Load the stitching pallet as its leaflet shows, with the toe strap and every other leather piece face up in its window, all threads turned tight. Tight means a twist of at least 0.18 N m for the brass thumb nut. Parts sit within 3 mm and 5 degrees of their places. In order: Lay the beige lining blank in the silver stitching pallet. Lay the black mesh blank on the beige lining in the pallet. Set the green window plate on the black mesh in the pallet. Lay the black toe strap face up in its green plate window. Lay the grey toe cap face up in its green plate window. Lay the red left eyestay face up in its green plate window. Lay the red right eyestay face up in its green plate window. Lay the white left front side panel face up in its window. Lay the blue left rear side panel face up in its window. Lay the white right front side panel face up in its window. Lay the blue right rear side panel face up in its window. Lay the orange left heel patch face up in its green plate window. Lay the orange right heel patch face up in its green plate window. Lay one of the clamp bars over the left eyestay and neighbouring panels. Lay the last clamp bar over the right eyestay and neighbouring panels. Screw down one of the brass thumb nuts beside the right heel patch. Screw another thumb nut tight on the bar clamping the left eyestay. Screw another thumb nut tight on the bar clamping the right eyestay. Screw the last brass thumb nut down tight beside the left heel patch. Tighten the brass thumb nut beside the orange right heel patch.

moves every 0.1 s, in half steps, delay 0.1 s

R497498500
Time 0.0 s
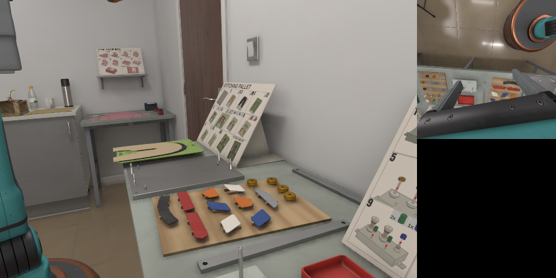C514 R444498323500600500439500579110

R496500511
R498506525500498500500
R500516557499492498500
R503526588497484497500
R506534617497478497500
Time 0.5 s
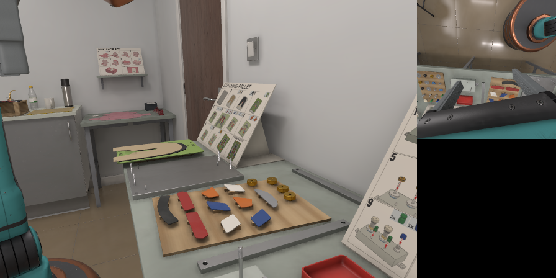C514 R445499327500600500438500579110

R504538631497476497500
R505542638499474498500
R505544638502474499500
R505544641502472499500
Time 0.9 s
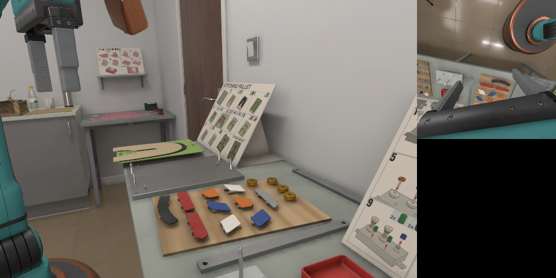C514 R446506347501600498429502570110

R505544641502472499500
R505542641502474499500
R505542641502474499500
R506544640502474499500
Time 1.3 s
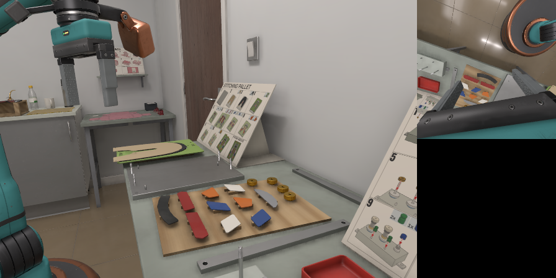C514 R447513369501600498419502558110

R505544641502472499500
R505544641503472500500
R505542641503472500500
R506542640503474500500
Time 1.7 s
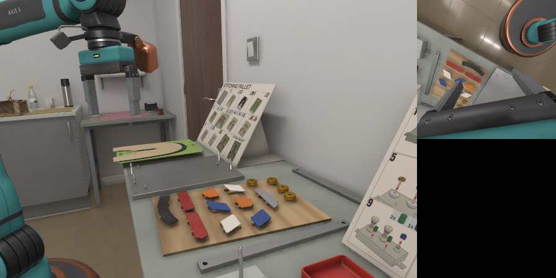C514 R449521392501600498411502545110

R507542641502474499500
R507544641502474499500
R506544643502474499500
R505544641503472500500
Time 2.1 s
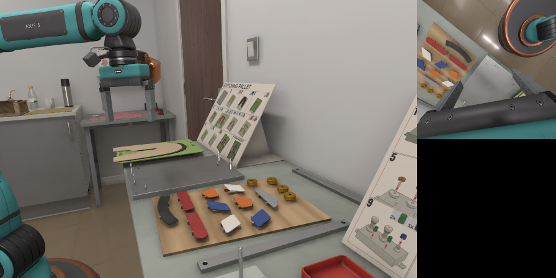C514 R450528415501600498405502531110

R505542641503472500500
R507544641503472500500
R507542641504474499500
R507544641504474499500
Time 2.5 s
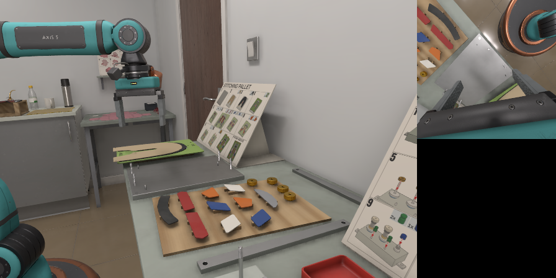C514 R452536438501600498401502516110

R507542641503474500500
R507542641502472499500
R507544641502472499500
R507544641503472500500
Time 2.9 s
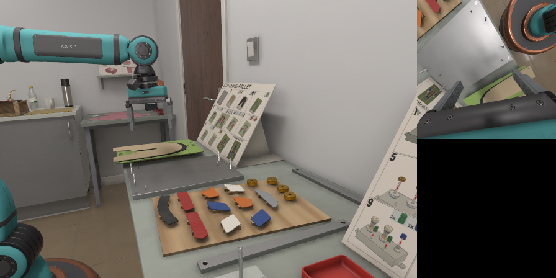C514 R453543461502600499400502501110

R507544641503474500500
R507546641503474500500
R507546641503474500500
R506552637503474500500
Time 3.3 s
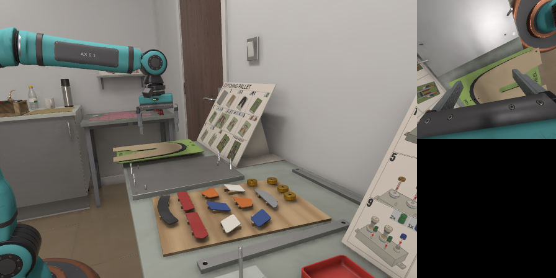C514 R455551484502600499401502486110

R507556631503474500500
R506556609503478500500
R505552576502482499500
R503538542
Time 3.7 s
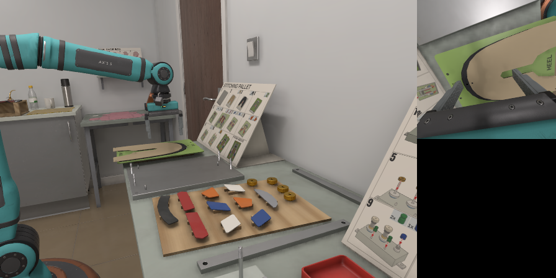C514 R456560505502600500404502472110

hold
R499508506
hold
hold
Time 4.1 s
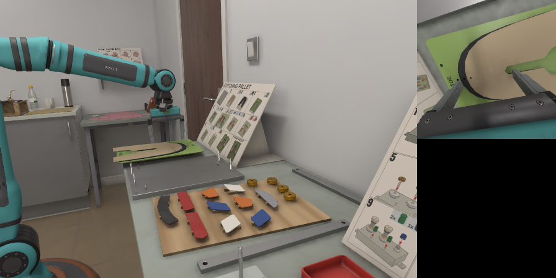C514 R456565510502600500405502467110

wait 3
R497496500
hold
hold
R499496498
hold
hold
R499500498
R497512500
